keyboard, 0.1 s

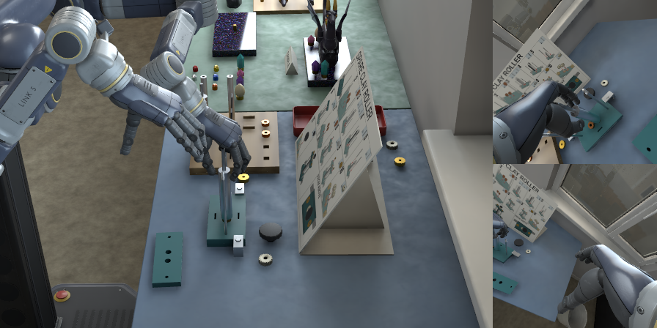R -155 713 1100, 0 100 0, 100 0 -1, 96, tips 15 -12 123, 21 106 124, 4 106 125, -13 107 122, -28 104 102. L -74 954 1377, 2 100 1, -96 2 27, 32, tips 14 -23 124, 24 -70 126, 6 -70 125, -10 -40 59, -22 -41 54. Base. Camera 1100, -2 56 83, 100 3 0

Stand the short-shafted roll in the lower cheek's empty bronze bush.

L> r6 x1
